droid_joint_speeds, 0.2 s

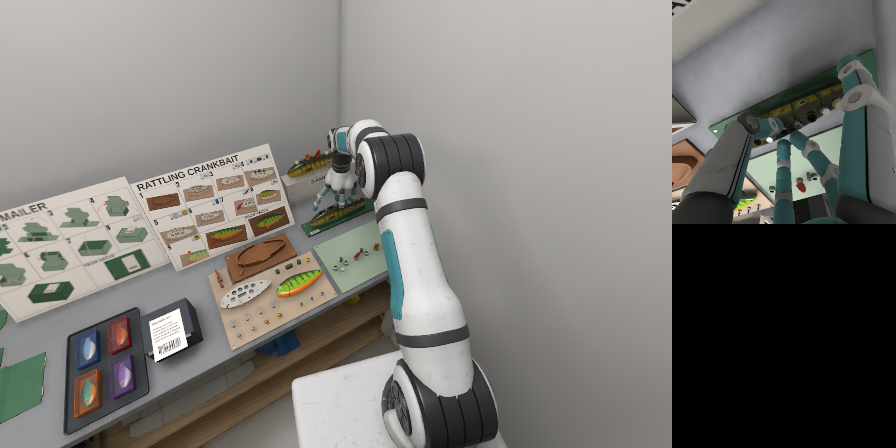R joints 3 54 67 0 58 152, 735 -32 78, 0 0 -100, -90 -43 0, 15, tips 0 -15 146, 92 -30 144, 9 13 147, -10 13 146, -91 -30 144. Torso joints 699. Base. Camera 19 168 814, 63 -16 -76, -25 -97 0

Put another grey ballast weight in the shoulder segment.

[0.00, -0.05, 0.03, 0.00, 0.02, -0.13, 0.90, 0.000, 0.000, 0.000, 0.039, -0.013, -0.029, 0.000, 0.000, 0.000, 0.000, 0.000, 0.000, -0.041, -0.014, -0.035, 0.000, 0.000, 0.000, 0.00]
